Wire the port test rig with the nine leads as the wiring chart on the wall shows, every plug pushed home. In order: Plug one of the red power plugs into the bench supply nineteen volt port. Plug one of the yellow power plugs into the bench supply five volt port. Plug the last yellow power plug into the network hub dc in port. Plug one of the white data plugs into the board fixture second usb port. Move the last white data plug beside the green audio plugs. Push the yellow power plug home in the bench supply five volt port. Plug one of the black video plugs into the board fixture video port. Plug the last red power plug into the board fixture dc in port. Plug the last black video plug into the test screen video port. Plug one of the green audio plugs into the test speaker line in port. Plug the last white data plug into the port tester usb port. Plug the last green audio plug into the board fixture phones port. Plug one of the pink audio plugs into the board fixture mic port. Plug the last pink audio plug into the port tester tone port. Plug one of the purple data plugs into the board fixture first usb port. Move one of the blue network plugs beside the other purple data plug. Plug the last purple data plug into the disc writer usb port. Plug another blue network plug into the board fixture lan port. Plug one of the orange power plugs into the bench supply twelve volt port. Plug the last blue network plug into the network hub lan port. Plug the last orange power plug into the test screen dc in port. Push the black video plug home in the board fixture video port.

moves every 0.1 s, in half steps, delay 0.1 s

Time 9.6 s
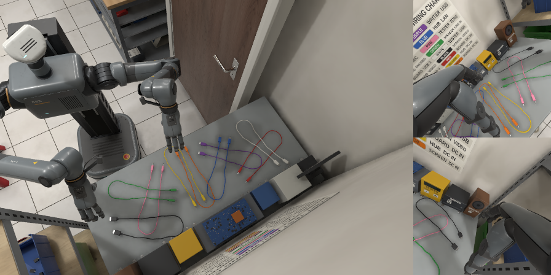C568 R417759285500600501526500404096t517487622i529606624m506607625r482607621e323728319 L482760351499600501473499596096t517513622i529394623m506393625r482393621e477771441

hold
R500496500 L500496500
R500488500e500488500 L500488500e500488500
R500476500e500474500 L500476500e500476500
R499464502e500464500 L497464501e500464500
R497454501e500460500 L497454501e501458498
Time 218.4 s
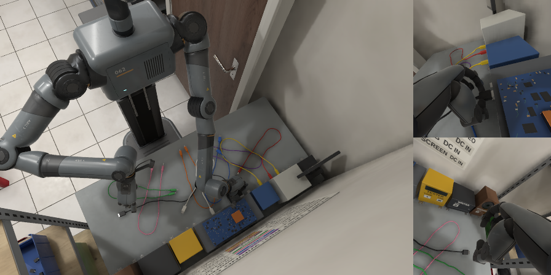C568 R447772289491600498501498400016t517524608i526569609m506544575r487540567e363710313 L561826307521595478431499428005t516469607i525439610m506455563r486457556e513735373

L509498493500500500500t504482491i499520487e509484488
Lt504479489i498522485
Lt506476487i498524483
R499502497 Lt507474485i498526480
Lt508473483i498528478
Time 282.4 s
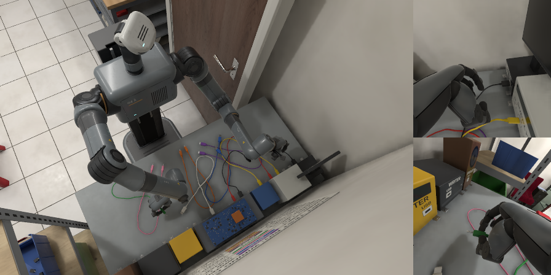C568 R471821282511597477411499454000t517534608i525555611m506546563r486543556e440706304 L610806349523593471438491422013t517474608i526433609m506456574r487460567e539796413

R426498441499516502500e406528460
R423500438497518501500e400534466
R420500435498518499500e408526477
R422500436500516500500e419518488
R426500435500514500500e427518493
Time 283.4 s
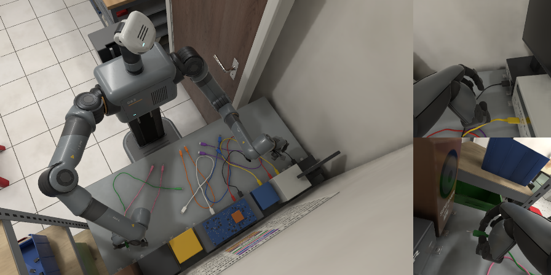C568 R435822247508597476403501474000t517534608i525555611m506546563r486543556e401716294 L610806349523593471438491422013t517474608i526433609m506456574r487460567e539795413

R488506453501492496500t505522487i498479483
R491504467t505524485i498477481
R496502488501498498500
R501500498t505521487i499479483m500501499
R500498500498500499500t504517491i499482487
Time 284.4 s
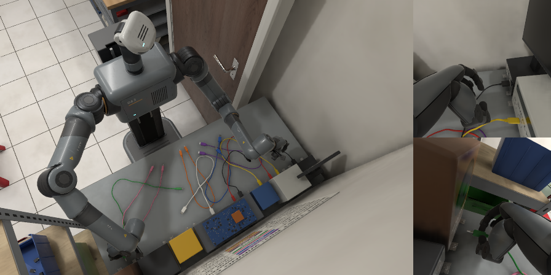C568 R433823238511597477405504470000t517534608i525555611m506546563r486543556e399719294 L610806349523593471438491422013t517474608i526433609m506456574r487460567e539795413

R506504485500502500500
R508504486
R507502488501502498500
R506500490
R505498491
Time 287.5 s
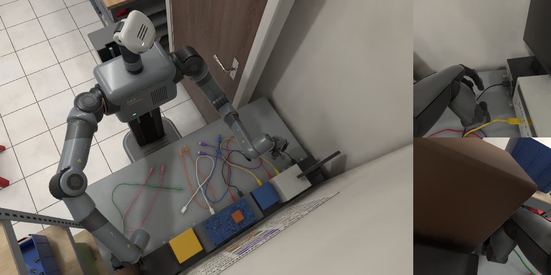C568 R438824228512597477404505472000t508537605i525556611m506545563r486543556e406724292 L610805350524593471438491422013t517474608i526433609m506456574r487460567e539796413

R493504512498498495500t501498500i500502499
R486506518494498487500t502495500i501505499m500500501r500499501 L498500499
R481508523493500484500t505492502i501507498m500499505r500499505 L496498499
R481508523492500486500t507493502i500505499m500498507r500499505 L497498497
R490506515495500490500t506498501i500501499m500499507r500499505
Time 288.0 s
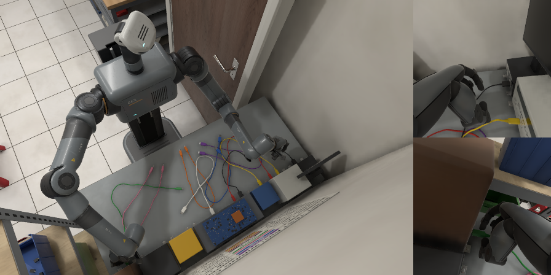C568 R436826232520594473405512471006t512530606i525563609m506544566r487542559e400722293 L610805350524593471438491422013t517474608i526433609m506456574r487460567e539795413

Rt504501501i500499500m500500506r500499505
Rm500501504r500499505 L501502503
R502500501m500501503r500499504
R502500501
R502500501 L501498503
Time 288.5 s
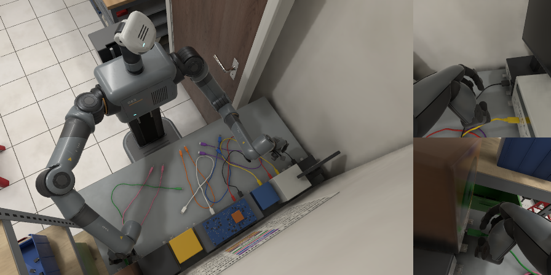C568 R435826233523593472405515471007t517530608i525563609m506544574r487541566e396721294 L609806349523593471438491422013t517474608i526433609m506456574r487460567e539796413

R501500503500498504500
R503496508504498512500
R505494508503500514500
hold
hold
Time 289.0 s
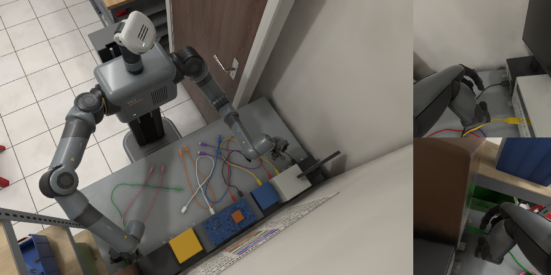C568 R436825235516595474405508471007t517530608i525563609m506544575r487541566e399721293 L610806349523593471438491422013t517474608i526433609m506456574r487460567e539795413

hold
R496500499t500501500i500498500
R496500499t500504500i499495500
hold
Rt500504500i499495500
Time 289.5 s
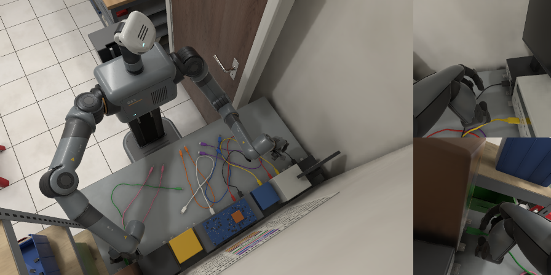C568 R435825235516595473405508471003t517532608i525560609m506544575r487541566e399721293 L610806349523593471438491422013t517474608i526433609m506456574r487460567e539795413

Rt500503500i499495500
Rt500503500i499495500
Rt500503500i499495500
Rt500500499i500499499
R499500502t501509495i499491494m500500498r500500499
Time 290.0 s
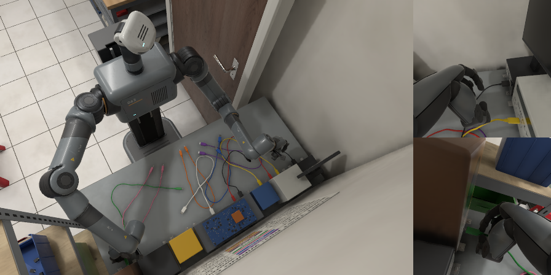C568 R435826235516595474405508471000t517535609i524554610m506544575r487541566e399721293 L610806349523593471438491422013t517474608i526433609m506456574r487460567e539795413

R497498503t503516491i499485489m500500497r500500497
Rt504520489i499482487
Rm500500497r500500497
Rt503518490m500500497r500500497
Rm500500497
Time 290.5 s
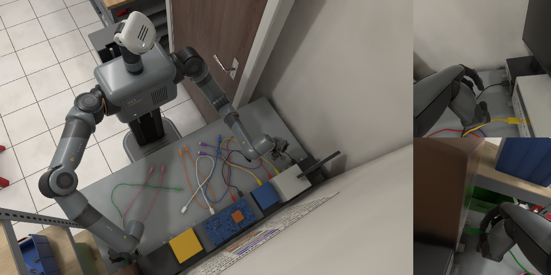C568 R435825235516595474405508471000t517538606i524552608m506544571r487541563e399721293 L610806349523593471438491422013t517474608i526433609m506456574r487460567e539795413

Rm500500497r500500497
Rm500500497
Rm500500497r500501497
hold
Rm500500497r500501498
hold
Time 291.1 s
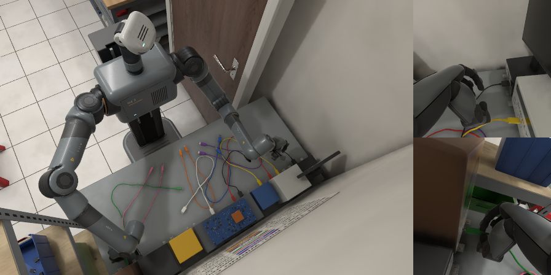C568 R435825235516595474405508471000t517538606i524552608m506544566r487541559e399721293 L610806349523593471438491422013t517474608i526433609m506456574r487460567e539795413

R501500503
Rm500501499r500501499
R504500500
R506498496
R507498492
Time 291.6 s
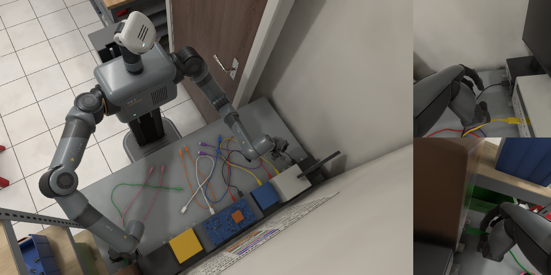C568 R435826235516595474405508471000t517539606i524552608m506545563r486543557e399721293 L610806349523593471438491422013t517474608i526433609m506456574r487460567e539795413

R510498491e513498499
R513498488
R515496484500498500500
R518492481t504513493i499485490
R521492478 L503502499
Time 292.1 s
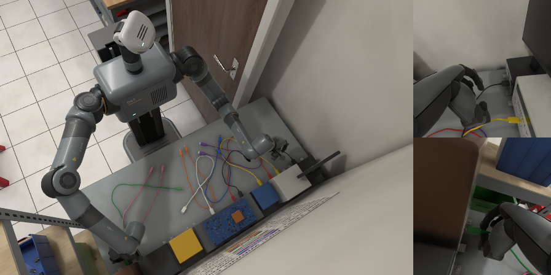C568 R435826234515595474404508472000t516542604i524550607m506545563r486543556e401722293 L609805349523593471438491422013t517474608i526433609m506456574r487460567e539795413

L504504500
R520494482t505514492i499484489
R515494489
R510494495
R510492497t506513493i499484489
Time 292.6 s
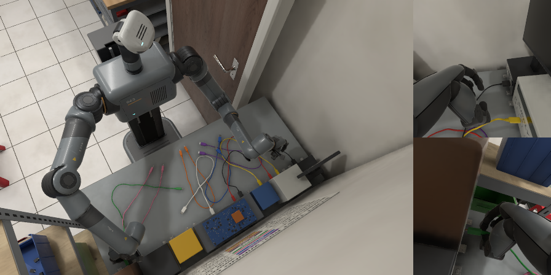C568 R435826234515595474404508472000t514545604i524549607m506545563r486543556e401722293 L609805350524593471438491422013t517474608i526433609m506456574r487460567e539796413

R510492495 L503502499
R507492494t506513493i499484488 L501502496
Rt506514492i499483487
L501502498
R508494495t507513493i499485488 L501502498
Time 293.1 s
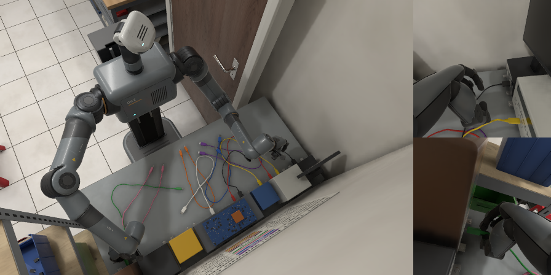C568 R435826234516595474405508471000t514546604i524547607m506545563r486543556e401721293 L610805350524593471438491422013t517474608i526433609m506456574r487460567e539795413

R505496498t505505497i499493494m500499504r500499503
R502500501t503493502i500506500m500498507r500499505
R499500502t502486503i501513502m500500507r500497508
R499498504t503486503m500499509r500498507
R499494504t504487502m500501509r500499505
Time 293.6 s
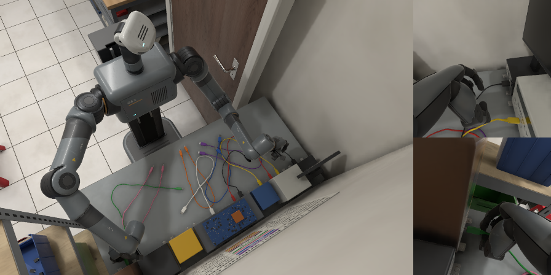C568 R435827234516595474405508470000t515541606i524553608m506543569r487541561e400721293 L610806349523593471438491422013t517474608i526433609m506456574r487460567e539795413

R497494503t502495500i500503500m500500505
R497494503t501500500m500501501
R497496503t499502500
Rm500500499
R500498500
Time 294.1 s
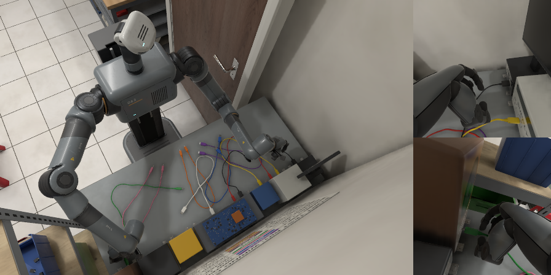C568 R435825235516595474405508470005t518531608i525561609m506544576r487540566e399720294 L610806349523593471438491422013t517474608i526433609m506456574r487460567e539795413

hold
R502500501
R504500501500502500500 L501500503
R504500500501510496500
R503500499500516494500
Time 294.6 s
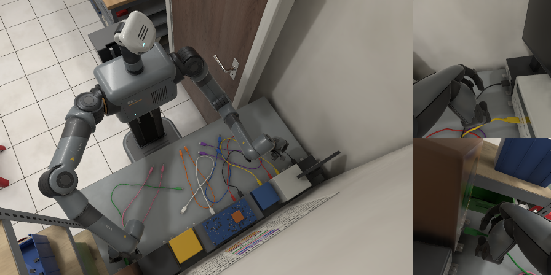C568 R435825235516595474405508471004t517532608i525561609m506544575r487540566e399720294 L610806349523593471438491422013t517474608i526433609m506456574r487460567e539796413

R503500499500516494500
R504498500502514494500
hold
R500500500500502500500
hold
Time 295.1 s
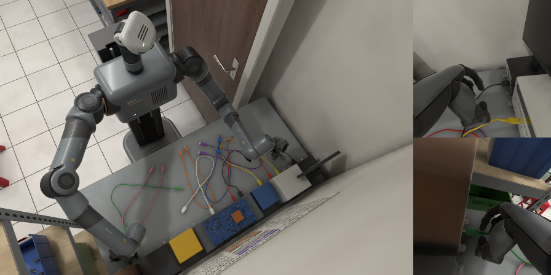C568 R436825235517595473402513483004t517532608i525561609m506544575r487540566e400721293 L610806350523593471438491422013t517474608i526433609m506456574r487460567e539796413

hold
R498500499t500504500i500496500
R496498499t500505500i499495500
hold
Rt500504500i499495500
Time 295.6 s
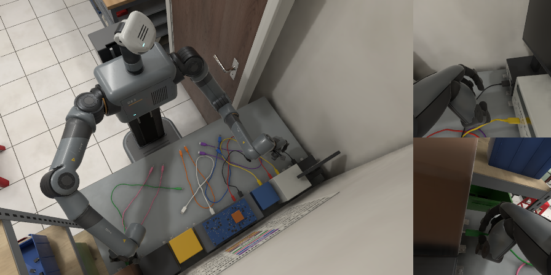C568 R435825235517595473402512483000t517535608i525557609m506544575r487540566e400721293 L610806350523593471438491422013t517474608i526433609m506456574r487460567e539796413

Ri499495500
Rt500499500i500499500
Rt501507496i499493496m500500498r500500499
Rt503516491i499486490m500500497r500500497
Rt504521488i499482487m500500497
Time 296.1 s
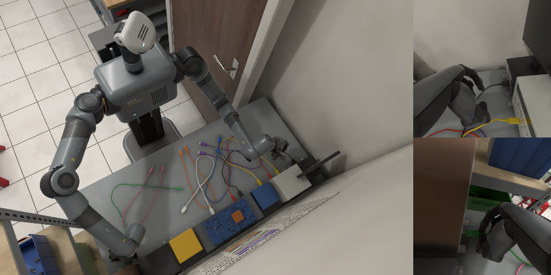C568 R435825235517595473402512483000t517537608i524553609m506544574r487540566e400721293 L610806350523593471438491422013t517474608i526433609m506456574r487460567e539796413

Rt504519489m500500497r500500497
R503498497m500500497r500500497
R505498493m500500497
R508498490m500500497r500500497
R511498487m500500497r500500497 L501500498
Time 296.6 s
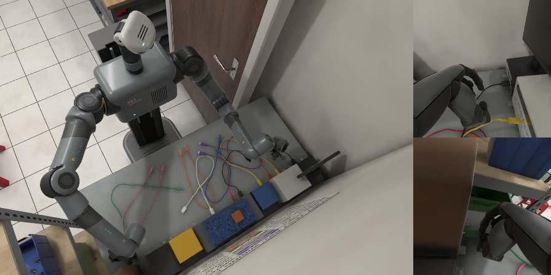C568 R435825234516595473402512484000t517539607i524552608m506544569r487540561e400722293 L609806350523593471438491422013t517474608i526433609m506456574r487460567e539796413

R517498485
R518498481m500500497r500501498
R522498476 L503502499
R525496475
Rm500501498r500501499
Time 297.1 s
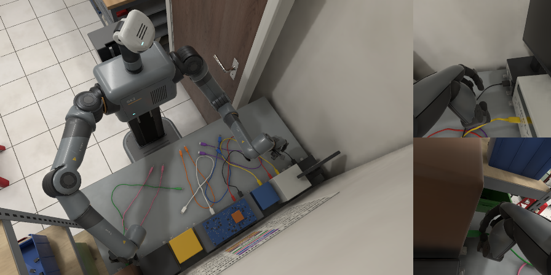C568 R435825234515595473402512485000t516539607i524553608m506544565r487541558e401723293 L609805350524593471438491422013t517474608i526433609m506456574r487460567e539796413

R521496478 L506506496
R511500489
R506500496
R505500498 L502502494
R503500497 L500502494
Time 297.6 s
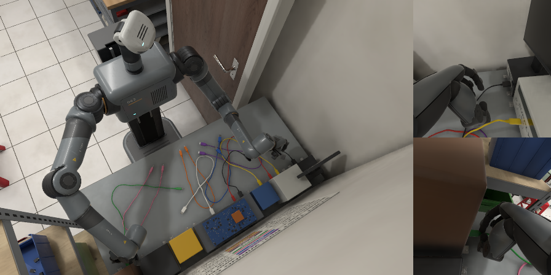C568 R436825233516595473402512484000t516540607i524553608m506545564r487542557e401722293 L610805350524593471438491422013t517474608i526433609m506456574r487460567e539796413

hold
R504500495 L500502496
R503500497
hold
Ri499484489r500501499 L501500498
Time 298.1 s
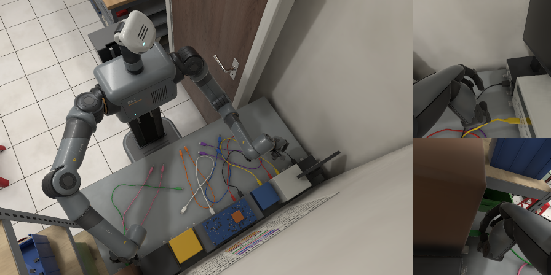C568 R436825233517595473402512484000t516539607i524552608m506545564r487542557e401722293 L610806350524593471438491422013t517474608i526433609m506456574r487460567e539795413

Rt503510494i499490493m500499502r500500502
R501498498t502498499i500503499m500500506r500499505 L500500500
R500498500t501488501i501513501m500498508r500496507
R499494502t501486502i501515501m500499509r500498507
R499486504t501487502m500500505r500500506
R502476507t500495500i500504500m500501503r500501503
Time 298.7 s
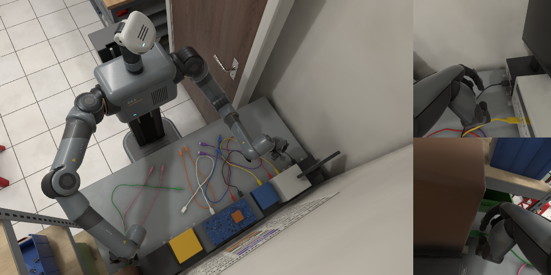C568 R436824233517595473402512483006t517530607i525563608m506543572r487539563e400722293 L610806349523593471438491422013t517474608i526433609m506456574r487460567e539795413

R517460517500502500500
R536448535500506500500i500499500m500500501 L501500503
R556456556499510502500t500501500
R568470569501516503500e545482500 L501500503
R574484576501520503500
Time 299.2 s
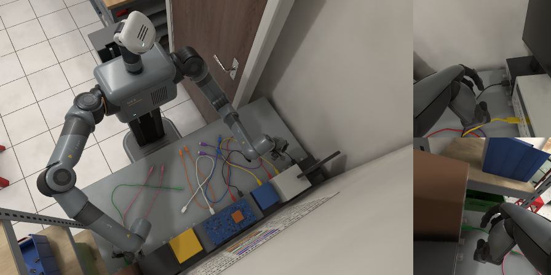C568 R443814241515595472402512487013t517525607i526567609m506544575r487540566e400716294 L609806349523593471438491422013t517474608i526433609m506456574r487460567e539796413

R577492579500520504500
R576498581502522505500
R575498578503524503500
R577502577502526501500
R580506576502532501500
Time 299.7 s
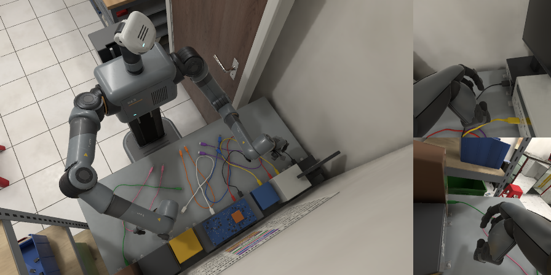C568 R463811262506595470401509508013t517526608i526566609m506544575r487540566e418716294 L610806349523593471438491422013t517474608i526433609m506456574r487460567e539796413

R582514570502538501500
R584520565502544501500
R584524565500546500500
R581524561500546500500
R575522557501542498500
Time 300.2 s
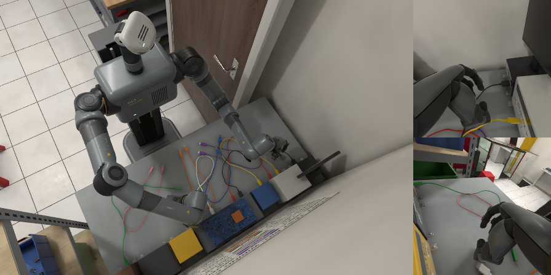C568 R485815282493596471410507544013t517526608i526566609m506544575r487540566e439729299 L610806349523593471438491422013t517474608i526433609m506456574r487460567e539796413

R565520549501538498500
R553516540499532497500
R542512529499524497500
R524506516501514498500
hold
